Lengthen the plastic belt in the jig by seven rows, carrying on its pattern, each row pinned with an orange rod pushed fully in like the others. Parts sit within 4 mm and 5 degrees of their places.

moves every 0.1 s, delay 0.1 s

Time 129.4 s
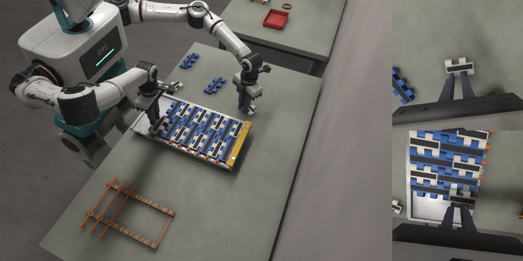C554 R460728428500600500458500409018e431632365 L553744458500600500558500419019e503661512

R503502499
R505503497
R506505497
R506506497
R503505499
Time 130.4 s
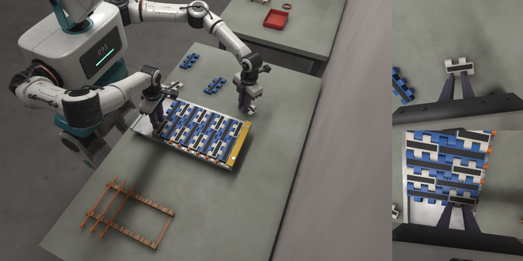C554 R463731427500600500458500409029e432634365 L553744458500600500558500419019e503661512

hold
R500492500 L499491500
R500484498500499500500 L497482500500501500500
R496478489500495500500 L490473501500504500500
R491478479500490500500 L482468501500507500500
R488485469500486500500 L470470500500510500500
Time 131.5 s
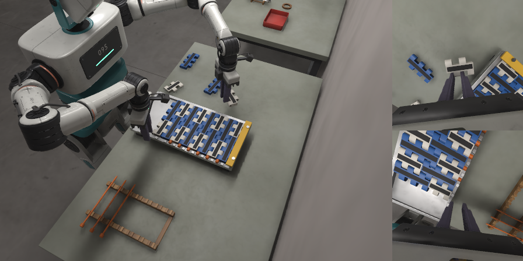C554 R455721404500600500491500400026e411633346 L528726458501600500532499405019e501648528

R485502460500482501500e462511479 L447495501500518502500
R485501460500482501500e463512483 L447494501500518501500
R485501460499482500500e461511485 L447494501501519501500
R485501459499482500500e463511489 L447494500501519501500
R485502459499482500500e463512491 L447494500500518501500
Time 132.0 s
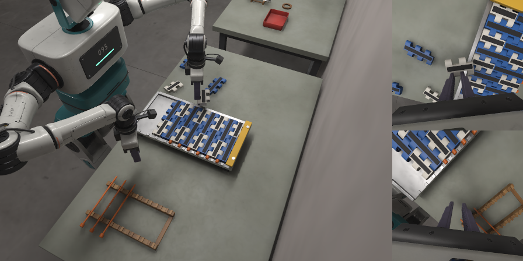C554 R447722382501600501525500403026e390638335 L499722458501600500497500400019e500645533

R485502459499482500500e465512494 L448494500500518501500
R485501460499482501500 L450496500500517501500
R485501460499482501497 L454500501500515501500
R485502459500482500500 L463505501500512501500
R485502459500482500500 L474510500501509501500
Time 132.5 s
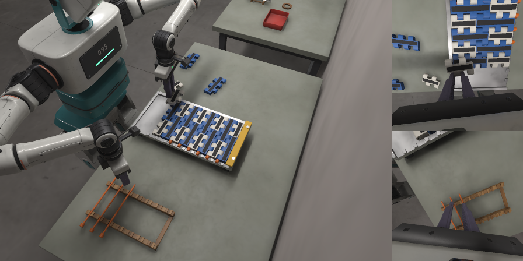C554 R439723359500600500556500417026e369646331 L472720458501600499465500406019e500642527

R485501459499482500500 L486511500500505501500
R486501460499482500500 L496510500
R486503461499482501500 L500506500
R486505461499482501500
R487509465499485500500
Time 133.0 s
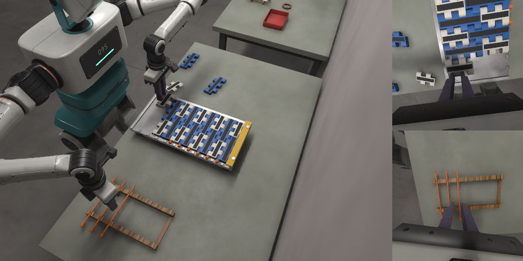C554 R430724334500600500583500444023e354654332 L464725458500600500457499410019e501644523

R490512473499488500500
R494512485499493500500
R498510494
R500506499500500500500
hold
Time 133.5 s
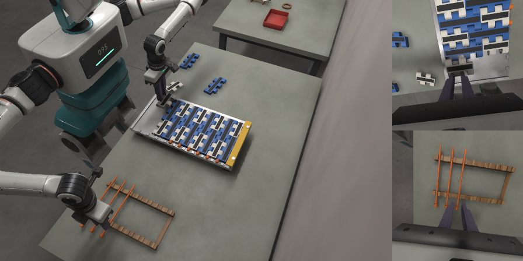C554 R426730324500600500590500457023e352656333 L464725458500600500458500409019e501644523

hold
hold
hold
L501502500
L502505500
L502508500
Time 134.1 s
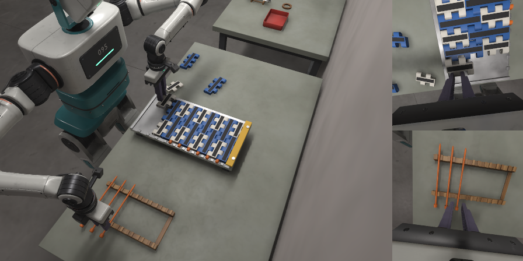C554 R426730324500600500590500457023e352656333 L465726458500600500457500409019e501644523

L502510499
L502511499
L501510499
L501506499
L500504500500500500511
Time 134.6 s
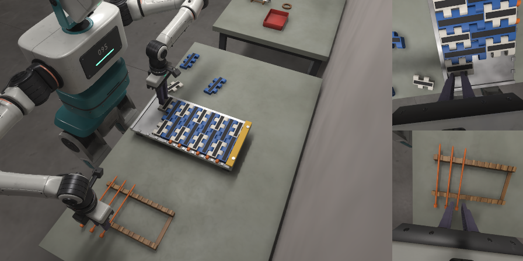C554 R426730324500600500590500457023e352656333 L466731458500600500457500409019e502648522

hold
hold
hold
hold
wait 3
R499508499500499500500 L500493500
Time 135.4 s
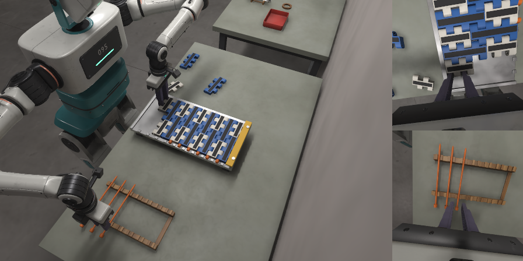C554 R426730324500600500590500457023e352656333 L466732458500600500457500409030e502648522

R499516498 L502485501e497487503
R499519498500499500500 L509479506500501500500e496486515
R500519499 L518479513500502500500
R500515500 L528487521500503500500
R500510500500500500477 L537497527501503500500
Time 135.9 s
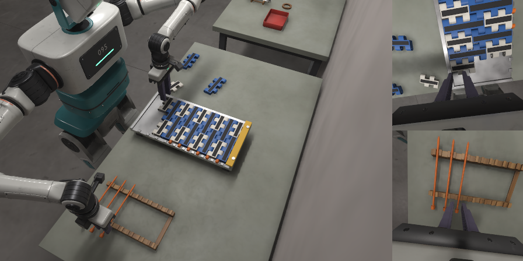C554 R426738324500600500591500458023e353656332 L470723461500600499456500410030e500644529

L540502530501503500500
R501501500 L541504530500504500500
L541504530500504499500
L541505530501503499500
L541505530501503500500e486505525
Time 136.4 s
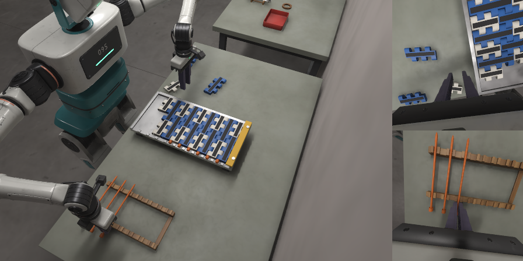C554 R426741324500600500591500458004e353657332 L491724477500600499450499413030e493649552

L540505530500504500500
L537506527500504499500
R500499500 L534509524501503499500
R500494500 L526512519501502499500
R500487502 L517514513
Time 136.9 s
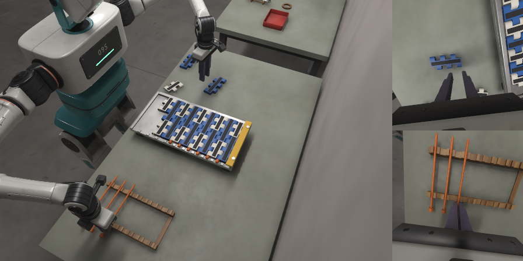C554 R426740324500600500591500458004e353657332 L514728494499600500445500417030e486653564

R504481510 L509512506500501499500
R509480519 L503510501
R515486529
R519493537
R521498542500501500500e525489496 L500500500
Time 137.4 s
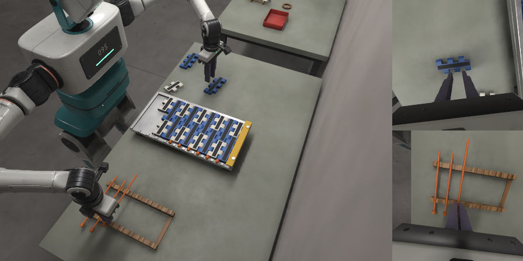C554 R430732332500600500591500458004e355655332 L517733496500600500443500418030e486655564

R521500543
R521500543
R521500542
R519500537
R516500531e528493502
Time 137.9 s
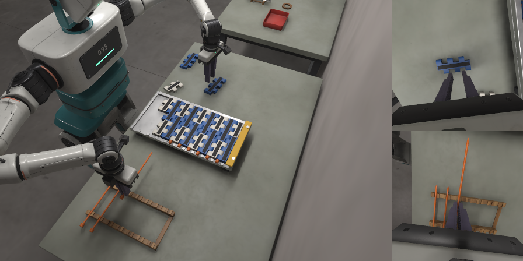C554 R441732355500600499591500457004e372650330 L517733496500600500443500418030e486655564

R511500523e519492502
R507500515
R504500508
hold
hold
